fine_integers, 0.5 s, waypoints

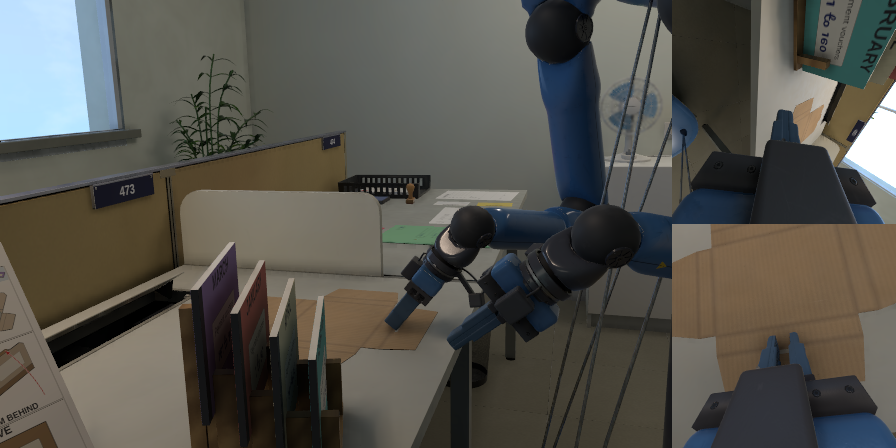R 394 -158 768, 57 -25 -78, -39 -92 0, 18. L 360 168 857, 69 -33 -64, 58 -29 77, 0. Base. Camera 563 949 1176, -6 -98 -20, -100 7 -4
39372,-15794,76810,27901,-5715,9685,1761,36036,16836,85676,19856,12370,5853,0,0,0,0

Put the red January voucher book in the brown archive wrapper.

39342,-12006,76415,27496,-6839,9439,1765,36040,16805,85661,19859,12373,5849,0,9,-35,-9
